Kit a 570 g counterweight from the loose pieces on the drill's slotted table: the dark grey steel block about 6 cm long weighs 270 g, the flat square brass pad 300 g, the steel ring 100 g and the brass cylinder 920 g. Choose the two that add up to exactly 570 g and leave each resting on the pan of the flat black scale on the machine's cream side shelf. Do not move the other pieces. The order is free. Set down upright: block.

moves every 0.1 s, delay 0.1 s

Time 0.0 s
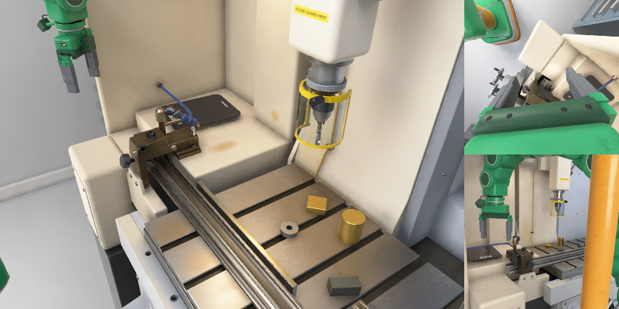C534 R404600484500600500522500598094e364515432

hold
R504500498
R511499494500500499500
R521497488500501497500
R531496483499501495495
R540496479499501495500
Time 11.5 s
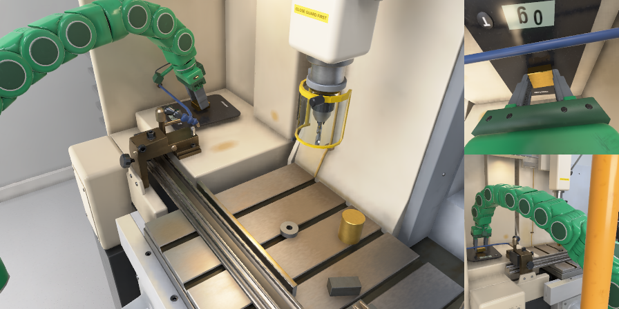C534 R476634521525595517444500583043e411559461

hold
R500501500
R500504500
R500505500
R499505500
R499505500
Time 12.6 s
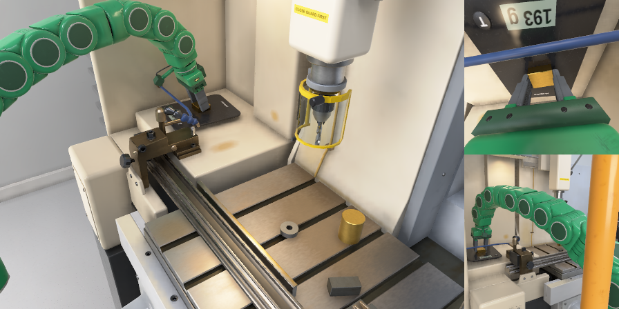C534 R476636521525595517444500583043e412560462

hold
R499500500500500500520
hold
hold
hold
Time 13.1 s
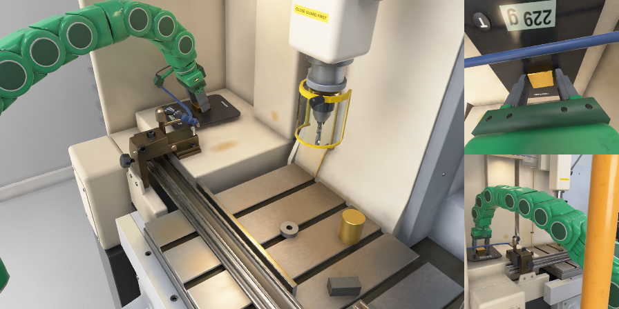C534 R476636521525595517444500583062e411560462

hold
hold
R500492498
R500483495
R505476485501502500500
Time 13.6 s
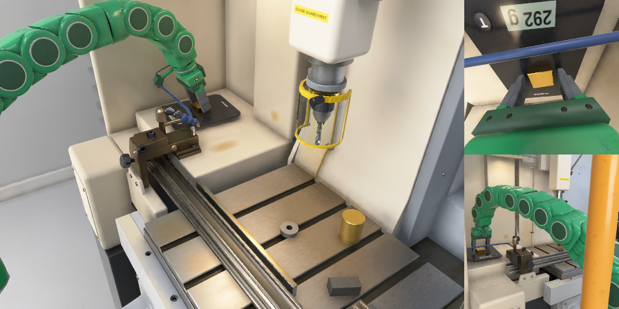C534 R476634520525595517444500583063e411559461

R512473475501503500500
R519476464500504500500
R524482457500506500496
R527488452500507500500
R526492451500506499496
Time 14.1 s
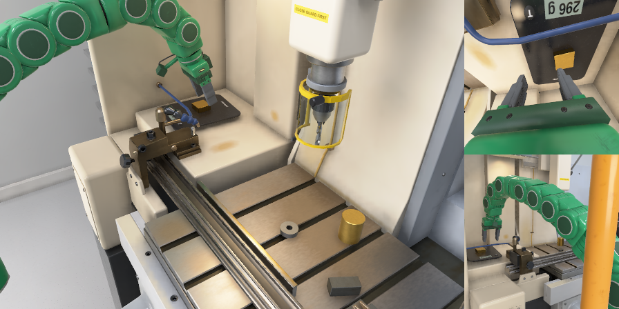C534 R484622505526595516450499587059e414551451

R525494451500506499500
R525494451500506498496
R524497450500506498500
R522500450500506498496
R522502448501506498500
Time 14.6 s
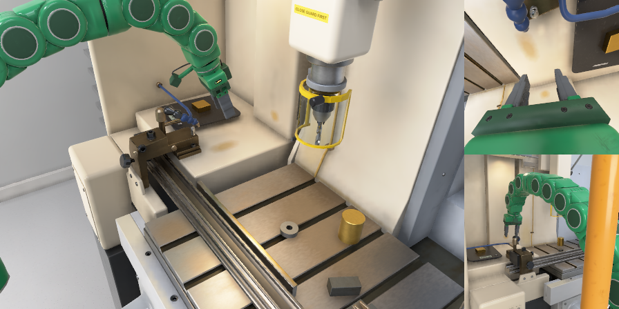C534 R497619478530594513460500592051e419545435

R521502449501506497496
R519505448501506497500
R518506449500505497496
R519506448501505496500
R518509448501505496500
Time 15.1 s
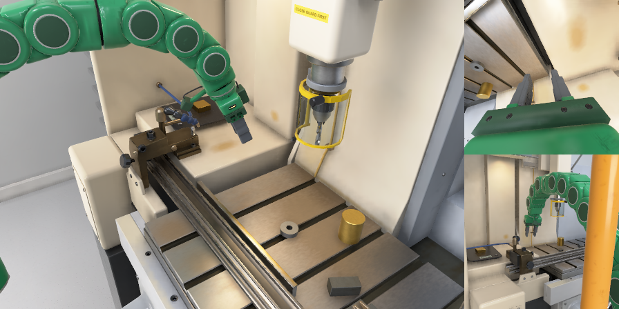C534 R509622450536593512470500595039e423543417

R518509448501505496500
R518509449500505495500
R518510449500505495500
R519511448500505496500
R520510449501505496500
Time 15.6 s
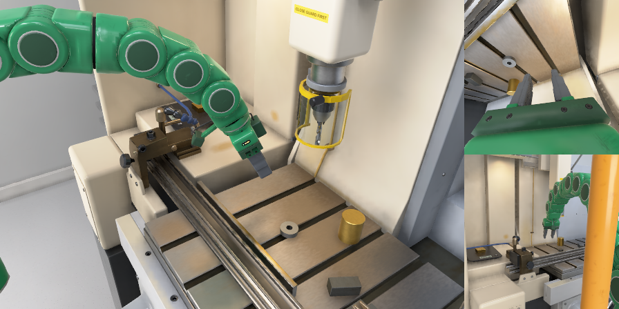C534 R519627421544589510479500598039e426544399

R521509450501505495500
R522509449500505495500
R523508450500505496500
R524508450500505496500
R523509451500505496500
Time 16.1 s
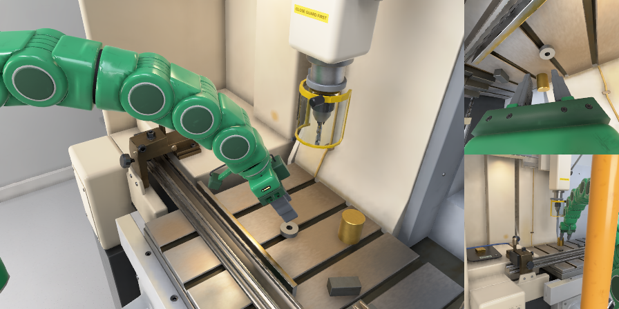C534 R530632394551586507488500599039e432549382

R522510453500504496500
R521511457500504497500
R518511463
R515509472499502499500
R511506480
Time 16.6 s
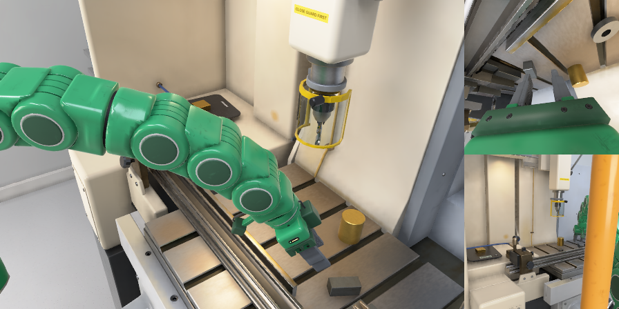C534 R542638369556583503495500600039e440558368

R507506487500501499500
R503504494
hold
hold
hold
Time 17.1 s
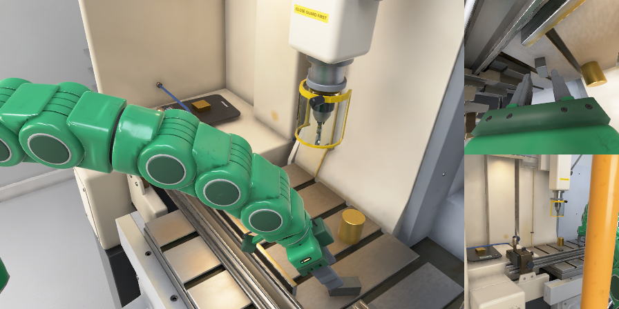C534 R545640363557582502496500600039e443562365

hold
R502503501
R505507502
R506510502
R507510501
R507509501500500500500
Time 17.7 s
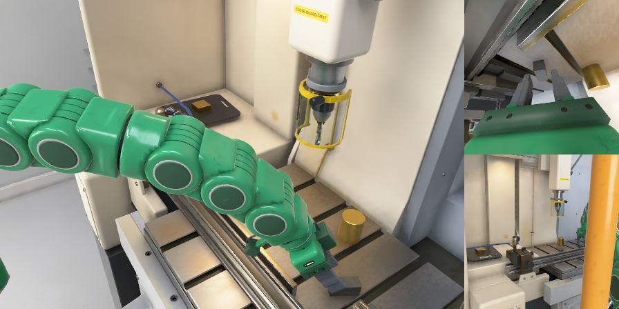C534 R547644364557582502497500600039e445564366

R506507501
R505506500
R505506500
R504506500
R503505500
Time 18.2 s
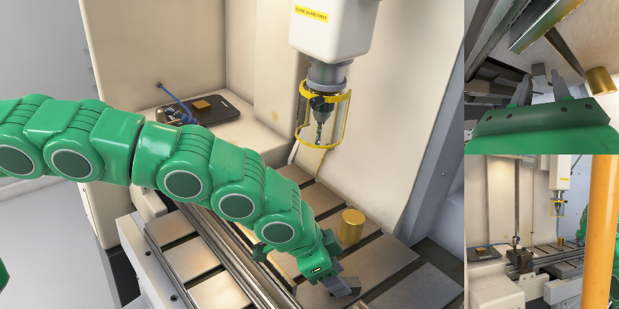C534 R551648364557582502496500600039e448569366

R501503500
hold
hold
hold
R500500500500500500472
hold
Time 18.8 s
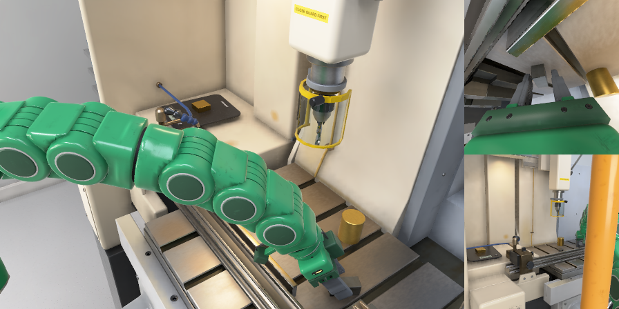C534 R551649364557582502496500600039e449570367

hold
hold
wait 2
R497495502
R494488506
R489481514500497500500
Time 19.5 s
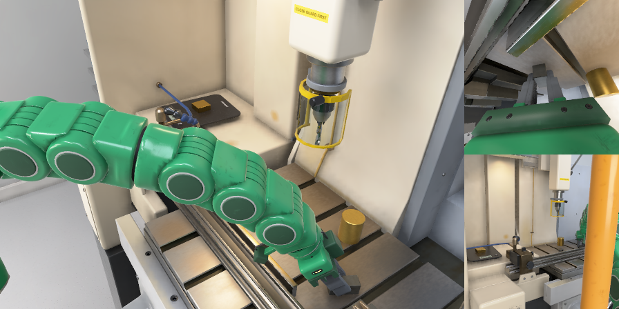C534 R551648364557582502496500600023e448570367

R485477523500493500500
R481478534500489499500
R478482544500486499500
R476489550500484500500
R478488553501483500500
